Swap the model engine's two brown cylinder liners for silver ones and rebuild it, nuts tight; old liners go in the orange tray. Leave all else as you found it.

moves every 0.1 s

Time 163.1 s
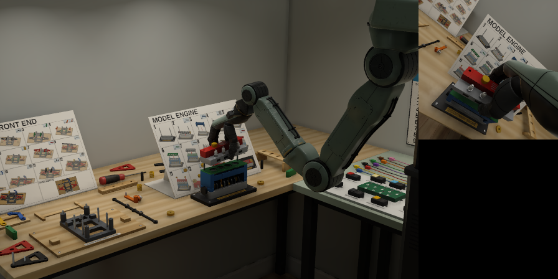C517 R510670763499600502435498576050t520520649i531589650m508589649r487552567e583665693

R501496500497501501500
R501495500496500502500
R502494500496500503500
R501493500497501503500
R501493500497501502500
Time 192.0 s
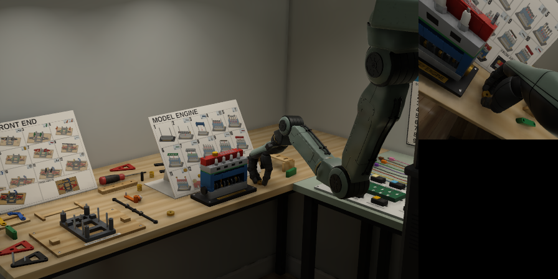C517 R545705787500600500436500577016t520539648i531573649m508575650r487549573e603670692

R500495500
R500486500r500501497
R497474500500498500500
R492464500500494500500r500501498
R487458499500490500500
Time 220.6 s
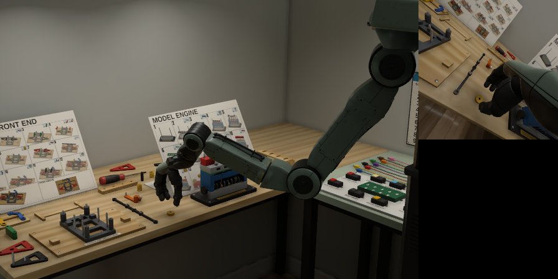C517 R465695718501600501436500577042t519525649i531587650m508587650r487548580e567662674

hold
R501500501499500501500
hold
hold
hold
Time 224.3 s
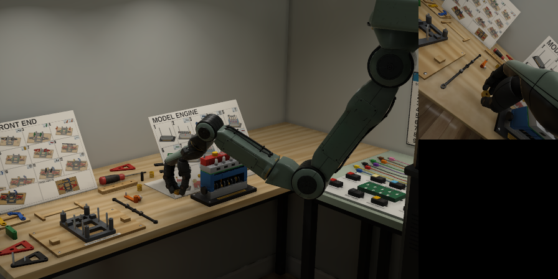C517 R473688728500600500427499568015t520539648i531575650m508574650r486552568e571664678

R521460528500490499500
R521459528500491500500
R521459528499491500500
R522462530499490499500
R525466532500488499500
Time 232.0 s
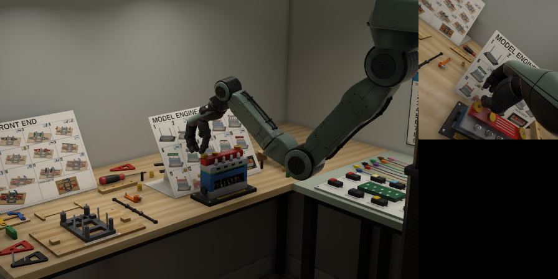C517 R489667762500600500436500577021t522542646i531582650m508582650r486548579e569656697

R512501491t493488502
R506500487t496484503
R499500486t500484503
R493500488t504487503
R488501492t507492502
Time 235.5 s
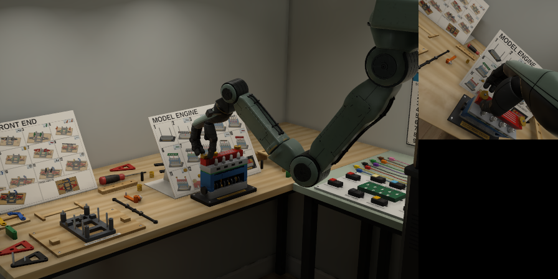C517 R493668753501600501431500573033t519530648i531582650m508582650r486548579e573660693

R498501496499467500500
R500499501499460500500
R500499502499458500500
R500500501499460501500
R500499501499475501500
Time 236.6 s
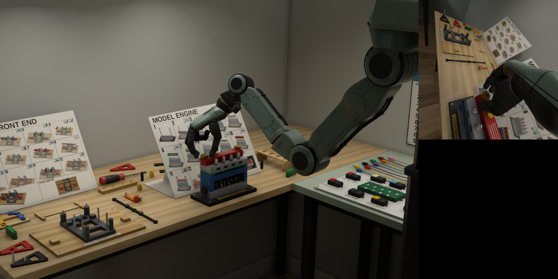C517 R493667753500600500400500507030t519531648i531581650m508580650r486548579e574655704

Rt500510500i500490500
Rt500505500i500496500m500495500
Rt500497500i500496500m500495500
Rt501507498i499497499m500496498r500500499
Rt502518494i499493497m499492496r500500497
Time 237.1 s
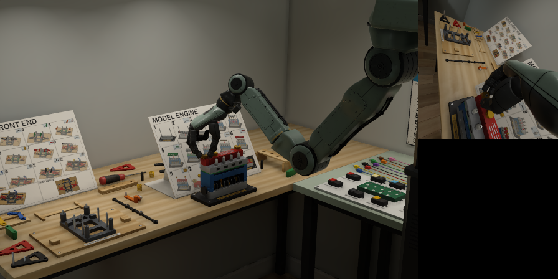C517 R493667753500600500400500507017t519536648i531572650m508573650r486548579e574655704

R501500500500502500500t502520494r500500496
R501500500500517500500t502517495
R499500499500534500500t501516495i498493498m500493497r500500497
R499500499501541500500t502517495i498491498m500493497r500500497
R499500499501542500500t502520494i498490497m500491497r500500497
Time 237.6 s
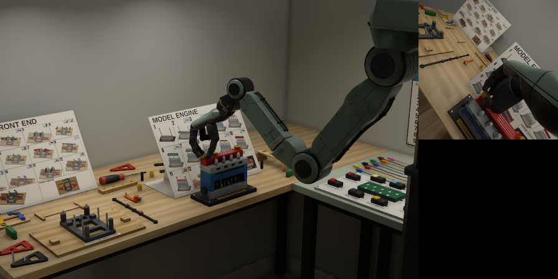C517 R493668753500600500416500554014t518539648i531572649m507573649r486548573e575659697

R499500500501542500500t504522493i498489497m500490496r500501497
R499500500501542500500i498489496r500501497
R500500500500542499500m500489495r500501497
R500501501500543499500r500501497
R500501500501544499500
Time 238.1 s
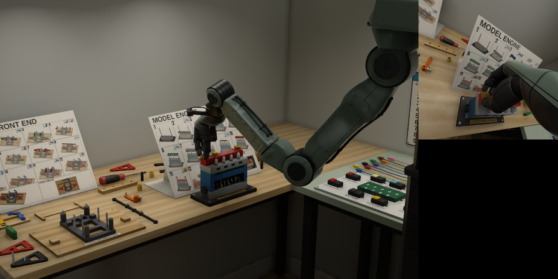C517 R493667753500600499473501596013t517539648i531571649m508573649r486550569e567658689

R500500500501540499500
R500500500501524499500r500502499
hold
Rt508522493
hold
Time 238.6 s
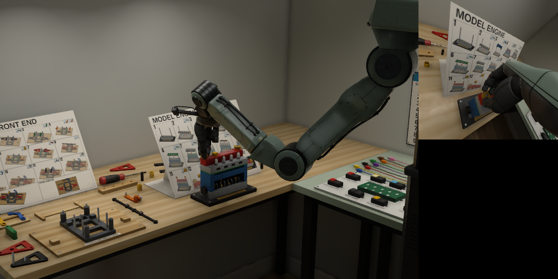C517 R492667753500600500510500599013t516540648i531571649m508573649r486552567e560654688

Rt506515496i498493498m500492497
Rt501504499i499498499m500498499
Rt499500500i500501500m500501500
Rt500499500
Ri500501500
Rt501499500m500501500
Rt500497500i500503500m500503500
Rt502494500i499507500m500506500r500498504
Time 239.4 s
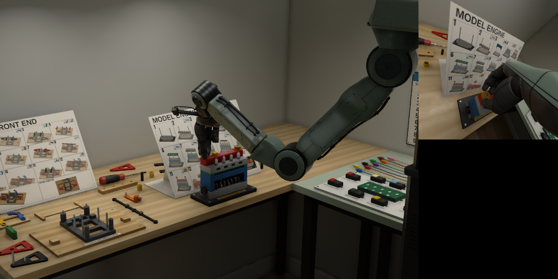C517 R493667753500600500511500599018t516537648i532573649m508576650r486552567e560654688

Rt503494500i499508500m500504500r500499506
Rt503497500r500499506
R500500500500496500500i500501500r500499507
R500500500499479500500
R500500500499462500500t501500501r500498505
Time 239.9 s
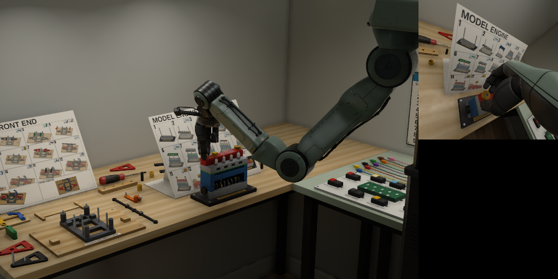C517 R493668753501600500497500600030t519532648i531581649m508580650r487549577e562655689

R501499501500457501500
R501499501500457501500
R500500500500456501500
R500500500500456501500
R500500500499457501500
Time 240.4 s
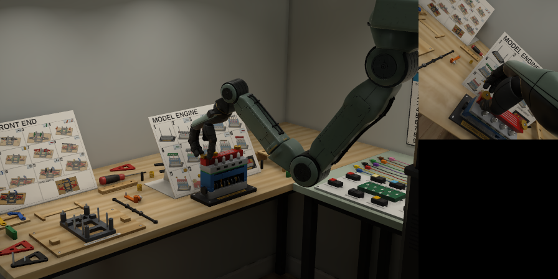C517 R493668753501600501424500565030t519532649i531580649m508580650r486548580e574660694

R500499501499457501500
R501499501499457501500
R500499501499456501500
R500499501499461501500
R500499501500476501500
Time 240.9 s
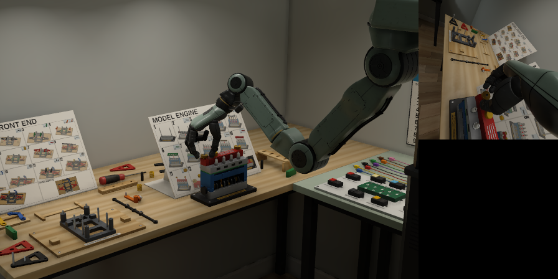C517 R493668753500600501400500498030t519532649i531580649m508580650r486548580e573653707

R500499500500490500500
R500499499
hold
hold
Rt500502500i500501501m500499500
Rt500505500i500498501m500496500
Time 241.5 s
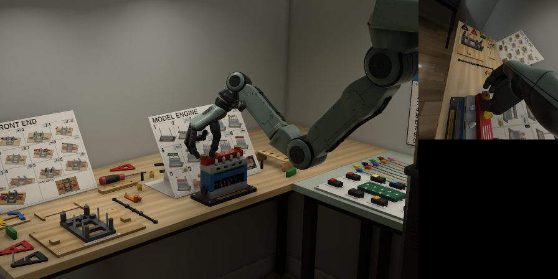C517 R493668753500600501402500483029t520532649i531581650m508580650r486548580e573652708

Rt500506500i500494500m500495500
Rt500505500m500495500
Rt500501500i500494500m500495500
Ri500495500m500495500
Rt500503499i499500500m500499499
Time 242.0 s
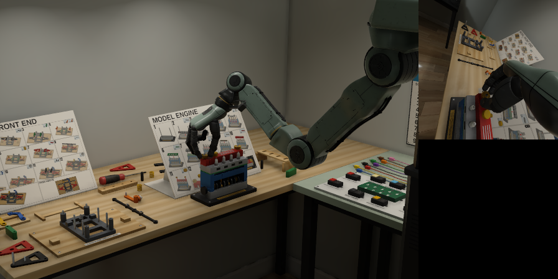C517 R493667753500600501402500483019t520536649i531573650m508574651r486548580e573652708

Rt501514496i499497498m500496497r500501498
Rt502523493i498493497m499492496r500500496
Rt502526491i498490496m499489495
Rt502523492m499489496r500500496
R499500500500513500500t502524492i499489497r500500497
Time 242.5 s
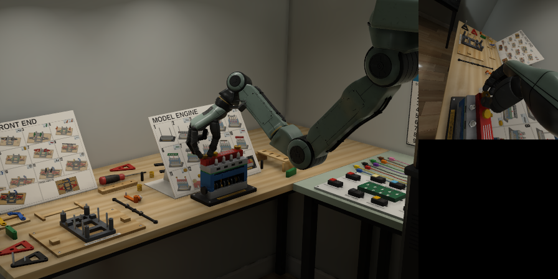C517 R493668753500600500401500485014t520539648i530573649m507573649r486548575e573652708

R499500500500531500500r500500497
R499500500500541500500m500490496r500501497
R499500500500543500500t505524492i498491497r500501497
R499500501501544500500
R499500501501543500500t510523492m499488495r500501497
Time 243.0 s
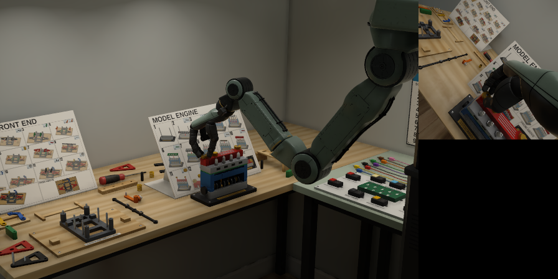C517 R493667753501600499418501558013t513540648i531570649m508574650r486549570e574659696

R500500501501543500500
R500501502501543500500
R500501502501544500500t512522493m500486494r500502499
R500505500500545499500t505513495m500491496
R500505500500545498500t506514495m500490496r500501500
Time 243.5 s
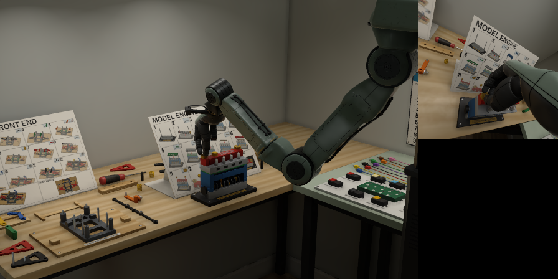C517 R493666753499600499478500598002t515548646i531567648m508572649r486552568e566657689

R500505500500544498500t507515495
R501505500500535499500
R502504500500518499500t510515495i498496498m500489495
hold
Rt511511497i498498499m500490496r500500499
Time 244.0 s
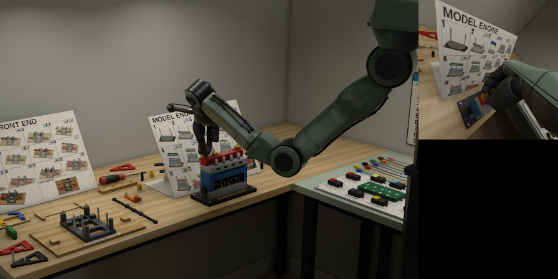C517 R492666753499600500525500597001t510550645i531566647m508574649r486552568e556651689

Rt511510497
Rt511506498i499502500m500493497r500500501
Rt510488503i500514503m500507500r500498505
Rt507469504i502528503m500522501r500497509
Rt506462504i501532503m500523501r500500508
Rt504460502i499526500m500521500r500499507
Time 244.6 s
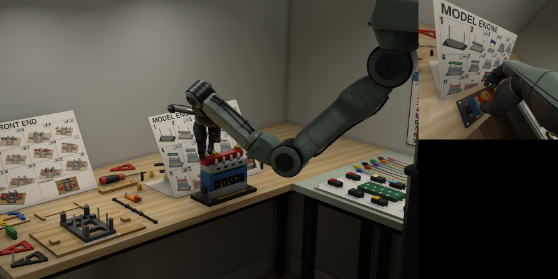C517 R493667753500600500526500597056t518519649i532594651m509594650r487550576e557651689

R500501500t502482499i498512499
Rt501496500i499504500m500507500
Rm500501500
R500498500t500503501
R500495501
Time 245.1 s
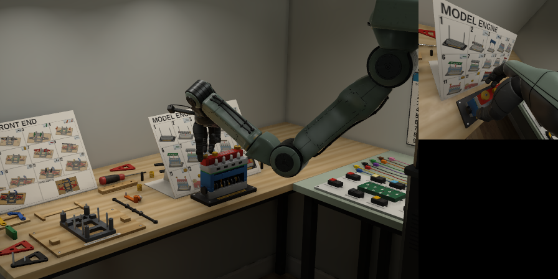C517 R493667753500600500526500597073t520510649i531602650m508602650r487548579e557651689

R500492500t500501500
R500490500
R500485500500499500500
R501477499500497500500
R501474498500493500500
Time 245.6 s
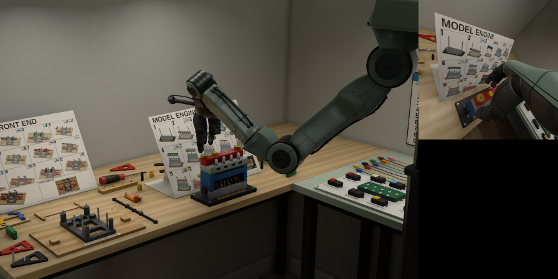C517 R493659753500600500524500597072t520511649i531602650m508602650r487548579e555649690

R501477497500487500500
R501483496500483499500
R501488495500482499500
R501491495500482500500
R501492496500482500500
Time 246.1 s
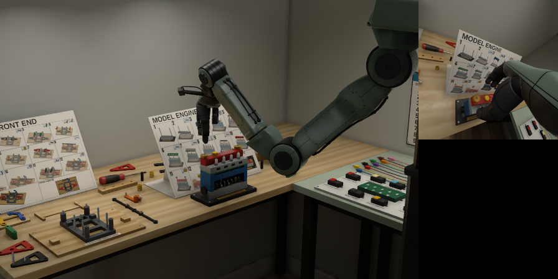C517 R493650750501600500490500600072t520511649i531602650m508602650r487548579e556650691

R502491496499481500500
R502490495499481501500
R501491496500482501500
R501491496500482500500
R501491495500482500500
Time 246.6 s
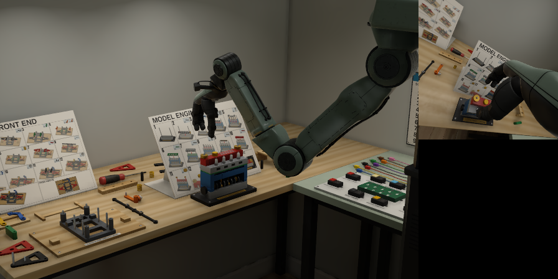C517 R494645748500600500459500591072t520511649i531602650m508602650r487548579e560652693

R501491495500482500500
R501493496499484500500
R502494497499487500500
R501496498500492500500
hold
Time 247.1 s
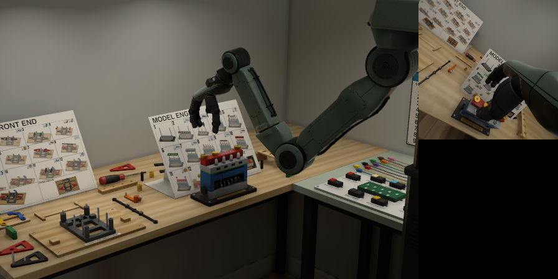C517 R494642746500600501436500577072t520511649i531602650m508602650r487548579e562652696

hold
R500500500499500500500
hold
hold
hold
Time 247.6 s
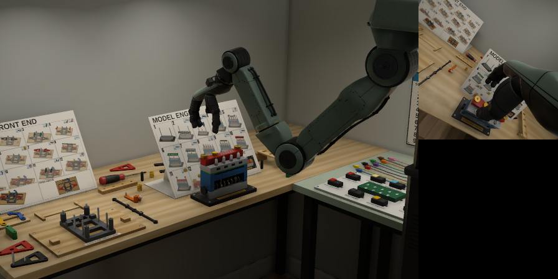C517 R494641746500600500436500577072t520511649i531602650m508602650r487548579e562651696

hold
hold
hold
hold
hold
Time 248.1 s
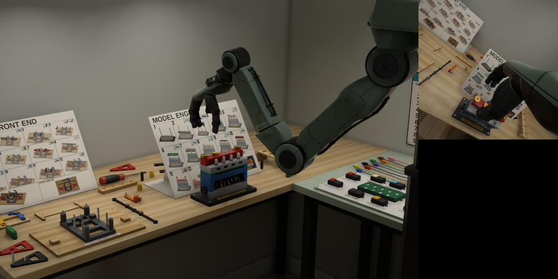C517 R494641746500600500436500577072t520511649i531602650m508602650r487548579e562651696

done
